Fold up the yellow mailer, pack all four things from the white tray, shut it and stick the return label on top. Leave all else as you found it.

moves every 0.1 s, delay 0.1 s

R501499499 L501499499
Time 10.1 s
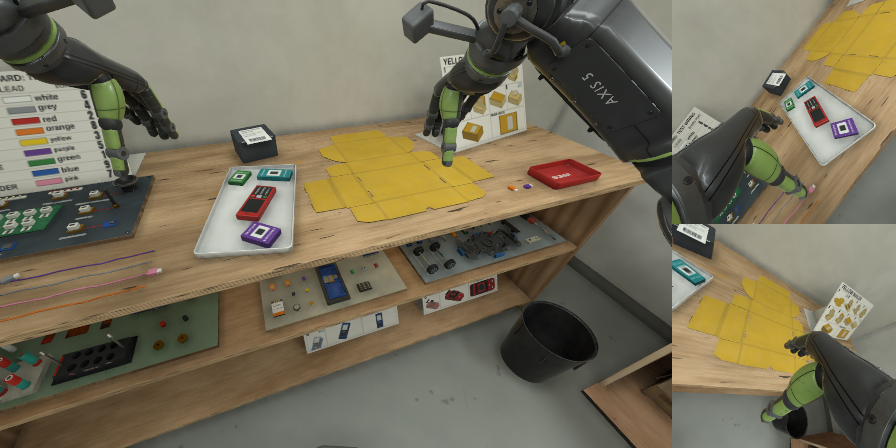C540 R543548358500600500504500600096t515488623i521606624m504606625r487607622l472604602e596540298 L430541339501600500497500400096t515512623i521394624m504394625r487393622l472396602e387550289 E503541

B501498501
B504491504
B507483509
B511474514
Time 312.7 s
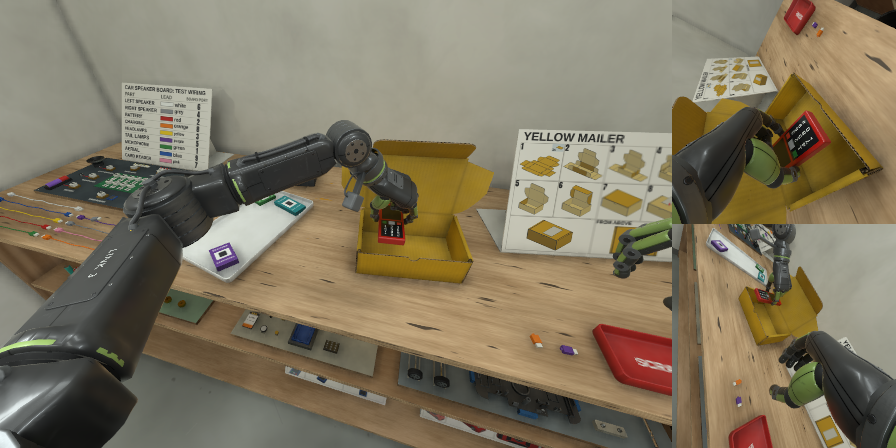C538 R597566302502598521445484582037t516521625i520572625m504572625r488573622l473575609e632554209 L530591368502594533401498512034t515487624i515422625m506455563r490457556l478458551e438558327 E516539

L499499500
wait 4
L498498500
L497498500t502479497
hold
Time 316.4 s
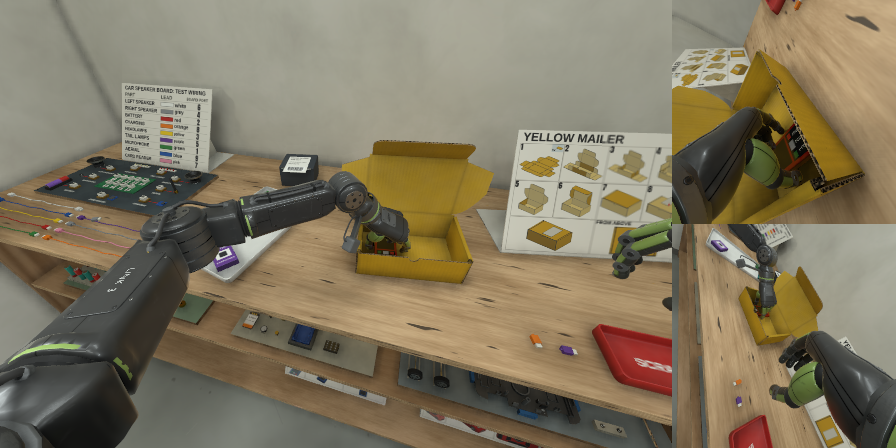C538 R597567302502598521445484582037t516521625i520572625m504572625r488573622l473575609e632554209 L530615370502594534401498512043t515493624i515413626m506457574r490459565l479461559e438570326 E516539

L498465498
L497456497
L494454498
L488458498e491477500
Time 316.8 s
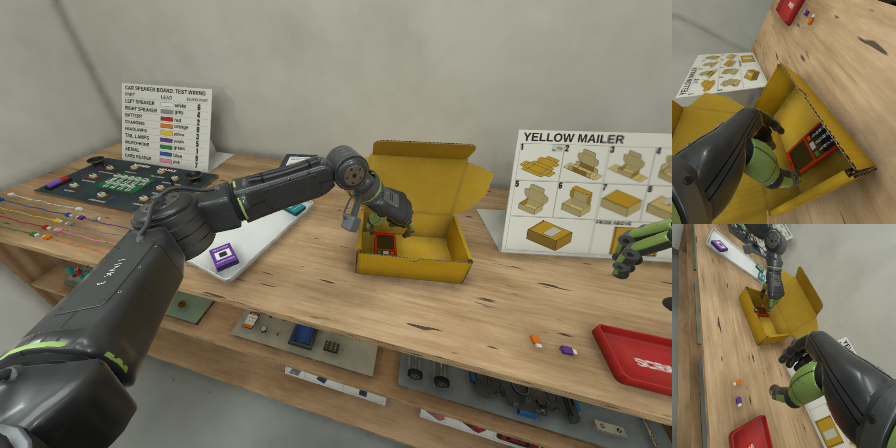C538 R597567302502598521445484582037t516521625i520572625m504572625r488573622l473575609e632554209 L529597369502594534401498512043t515493624i515413626m506457574r490460566l479461559e437562327 E516539

L477467498499499499500
L463479499
L454488500500500499500
L450493499499502499500
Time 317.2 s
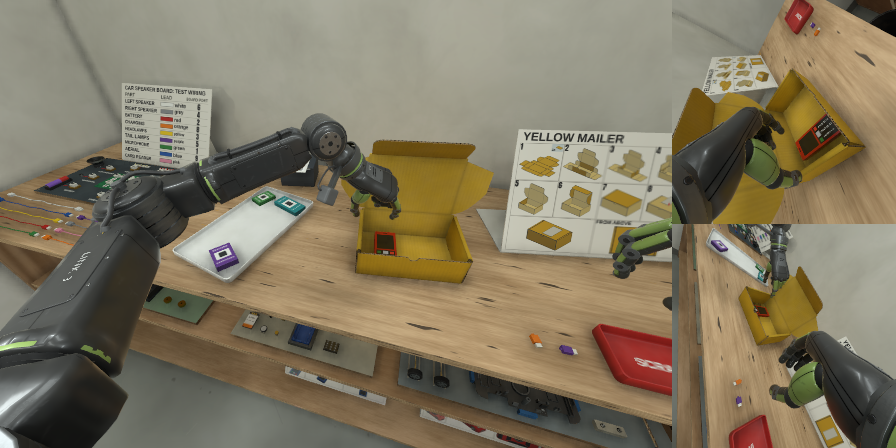C538 R597566302502598521445484582037t516521625i520572625m504572625r488573622l473575609e632554209 L517588369503594534401499511043t515493624i515413626m506457574r490460566l479461559e429557326 E516539

L449496498499505499500
L449500497500509499500
L449502497500512500500
L449503497499514501500e472502484
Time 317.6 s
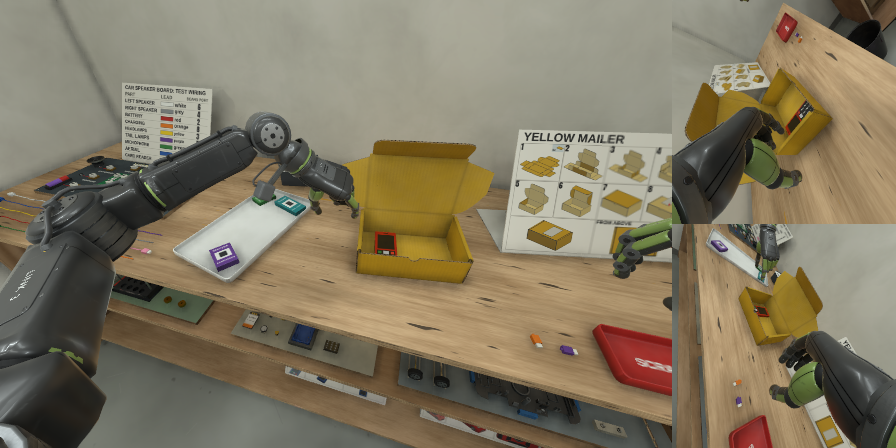C538 R597566302502598521445484582037t516521625i520572625m504572625r488573622l473575609e632554209 L496587368508594533402501521043t515493624i515413626m506457574r490460566l479461559e412560319 E516539

L448502497499516501500e475500484
L448502497500516500500
L448502496500516500500
L448502495500516501500
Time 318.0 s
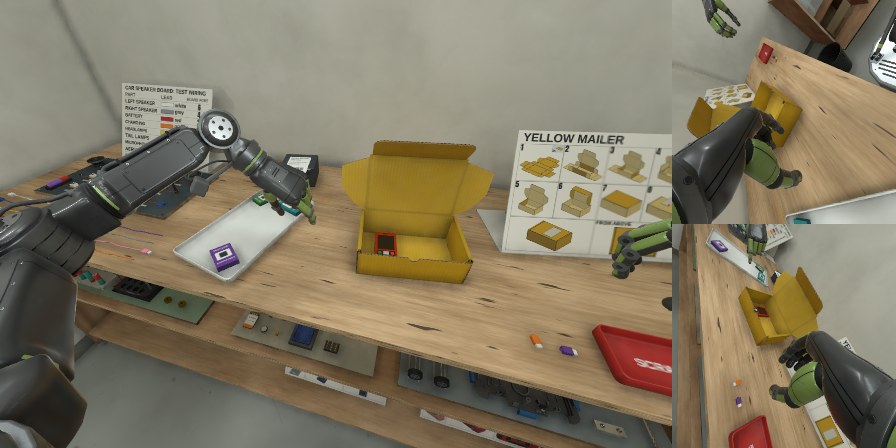C538 R597567302502598521445484582037t516521625i520572625m504572625r488573622l473575609e633554209 L474588366515594531410500543043t515493624i515413626m506457574r490460566l479461559e400561311 E516539

L448501496500515501500
L448503497499515501500
L448503497499516501500
L448503498500516501500e494494495
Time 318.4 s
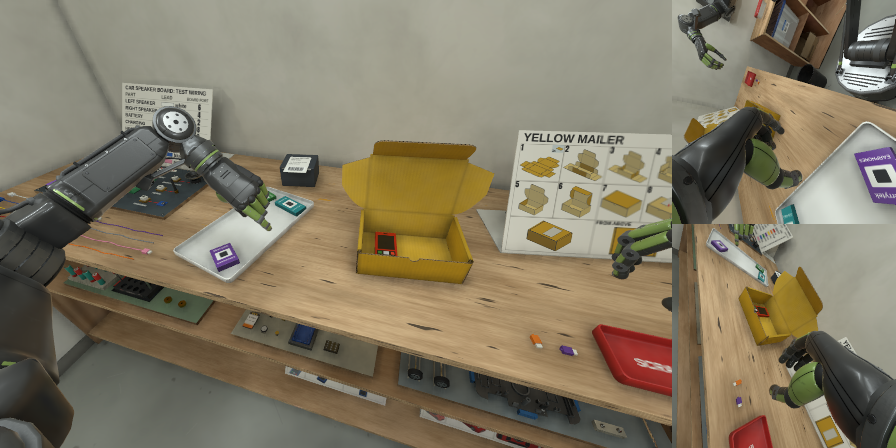C538 R597567302502598521445484582037t516521625i520572625m504572625r488573622l473575609e633554209 L451589365521594527422500563043t515493624i515413626m506457574r490460566l479461559e394562306 E516539

L449503498500516501500
L448503498500516501500
L460503498500512501500
L481502499
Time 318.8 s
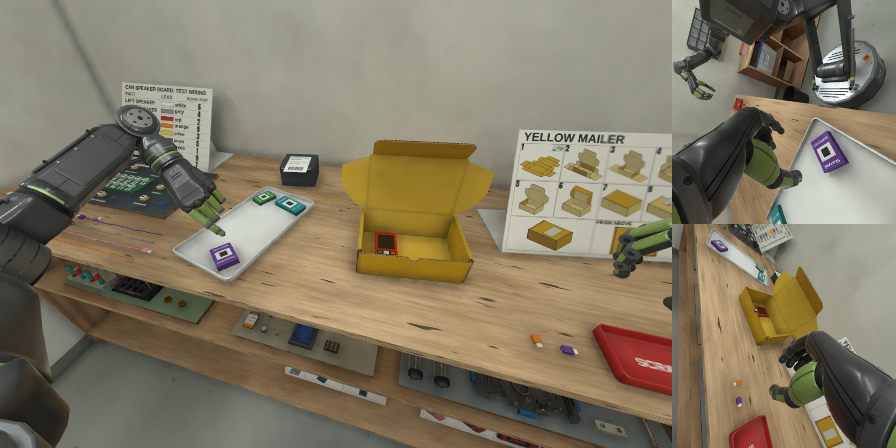C538 R597566302502598521445484582037t516521625i520572625m504572625r488573622l473575609e633554210 L429590363527594521439500579043t515493624i515413626m506457574r490460566l479461559e392560304 E516539

L496500499
hold
hold
hold
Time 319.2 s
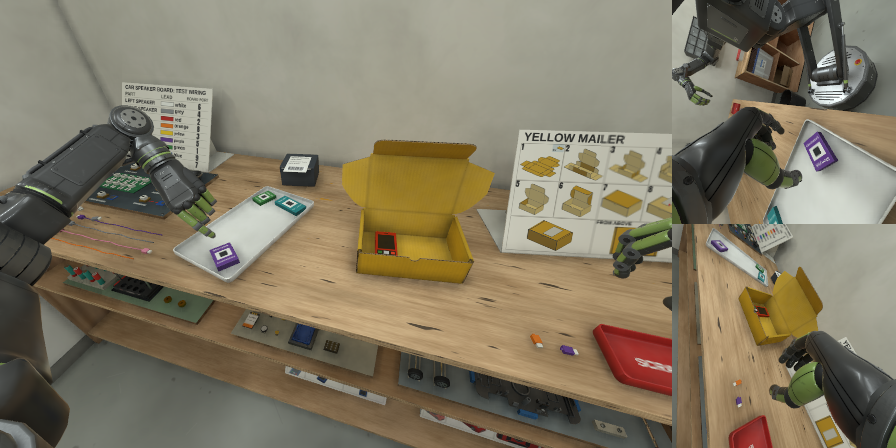C538 R597566302502598521445484582037t516521625i520572625m504572625r488573622l473575609e633554210 L427591363527594521441499581043t515493624i515413626m506457574r490460566l479461559e392560304 E516539

hold
hold
hold
L501499500
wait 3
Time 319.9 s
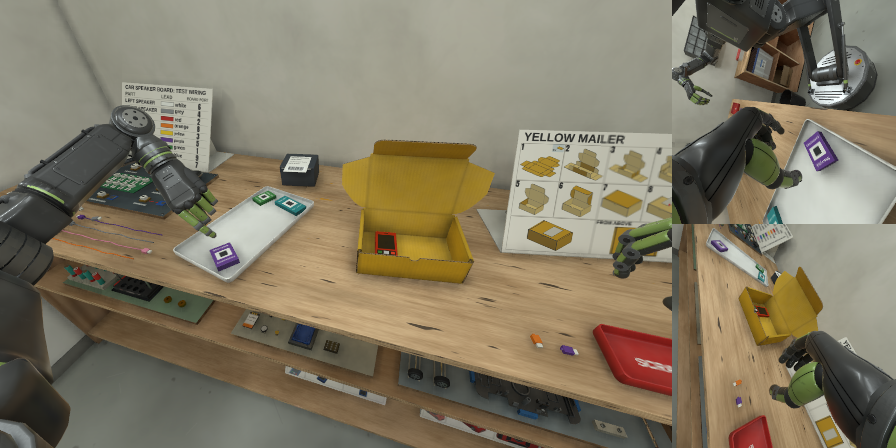C538 R597566302502598521445484582037t516521625i520572625m504572625r488573622l473575609e633554210 L427591363527594521441499581043t515493624i515413626m506457574r490460566l479461559e392560304 E516539

L505520500500502500500t500510500i500490500
L509539501
L509542501500502500500
L506535500
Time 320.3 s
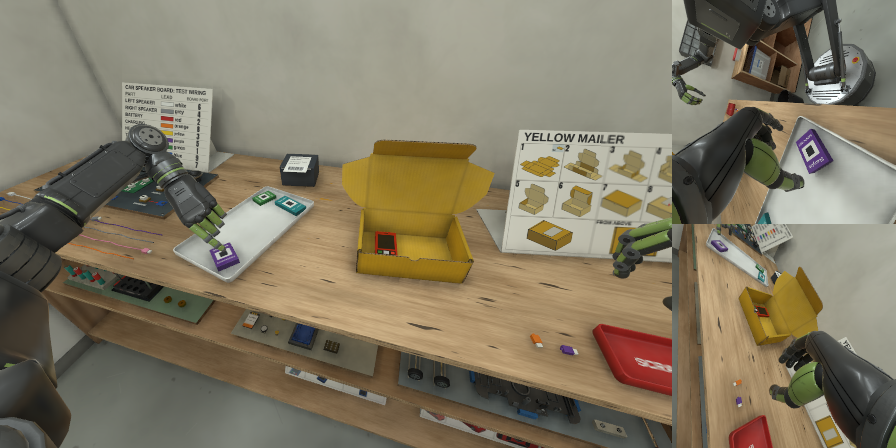C538 R597566302502598521445484582037t516521625i520572625m504572625r488573622l473575609e633554210 L429602364527594520442499582056t515502625i515404626m506457574r490460566l479461559e393563305 E516539

L503526499t500501500
L500517499
L499514499
L499513498
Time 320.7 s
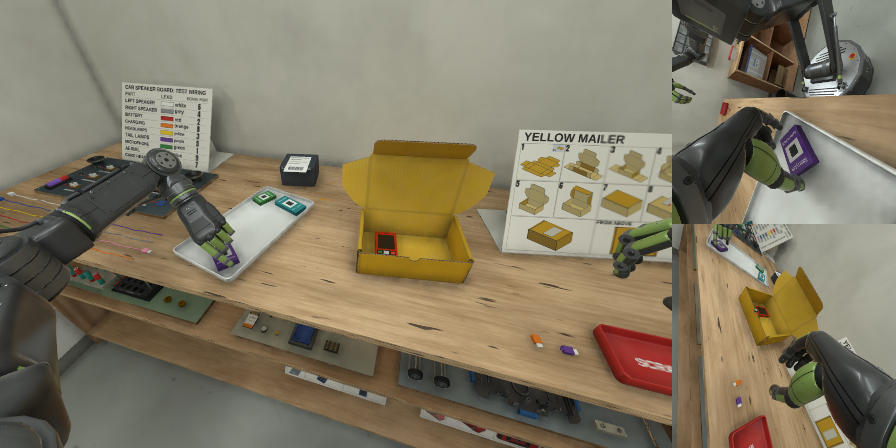C538 R597566302502598521445484582037t516521625i520572625m504572625r488573622l473575609e633554210 L431613364527594520443499582058t515504624i515403626m506457574r490460566l479461559e393568304 E516539

L499507499
hold
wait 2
Lt500495500i500504500
hold
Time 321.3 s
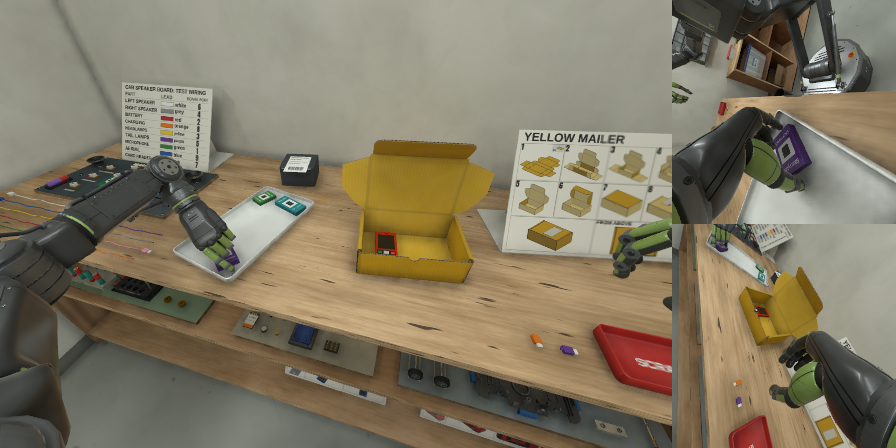C538 R597566302502598521445484582037t516521625i520572625m504572625r488573622l473575609e633554210 L430616364527594520443499582055t515501625i515406626m506457574r490460566l479461559e393569304 E516539

Li500504500
Lt500496500i500504500
Lt500496500i500504500
Lt500496500i500504500
Lt500496500i500504500
Lt500496500i500504500
Lt500499500i500501500
Lt500492500i501508500m500500499r500500499l500500499
Lt500484500i501515500m500500497r500500497l501500497
Lt501479499i502520499
